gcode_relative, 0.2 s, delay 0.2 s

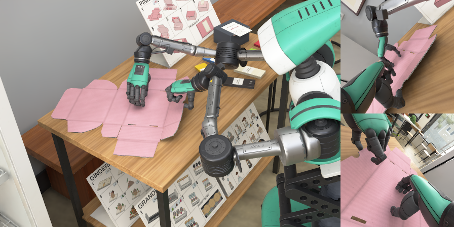R 700 -153 17, 2 0 -100, 10 99 1, 48, tips 10 15 123, 19 79 125, 4 77 125, -12 79 122, -28 81 109. L 564 -97 35, 26 4 -97, -89 39 -22, 26, tips 16 -18 106, 16 -75 107, 6 -44 74, -10 -40 66, -21 -39 60. Base. Camera 372 1216 1040, 13 -78 -62, -99 -12 -6

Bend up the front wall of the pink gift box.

T1 G91 G1 X0.0 Y0.0 Z0.0 A0.0 B0.0 C0.0 S33.2
T2 G91 G1 X7.6 Y0.5 Z-7.8 A0.0 B0.0 C0.0 S25.4
